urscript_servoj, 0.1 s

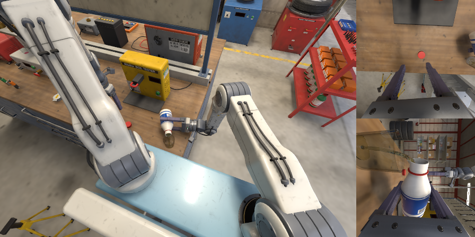R joints -29 84 91 104 88 -81, 558 238 84, -26 97 -2, 8 4 100, 64. L joints 51 31 118 0 30 136, 518 480 164, 0 0 -100, 13 -99 0, 56. Torso joints 839. Camera 226 26 707, 52 20 -83, 36 -93 0
servoj([-0.5035, 1.4719, 1.5887, 1.8076, 1.5336, -1.4064]) # right
rq_move(50) # right
servoj([0.8937, 0.5455, 2.0666, 0.0049, 0.5298, 2.3774]) # left
rq_move(76) # left
set_torso([0.839])

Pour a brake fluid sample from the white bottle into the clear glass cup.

servoj([-0.5033, 1.4708, 1.5892, 1.8069, 1.5339, -1.4066]) # right
rq_move(70) # right
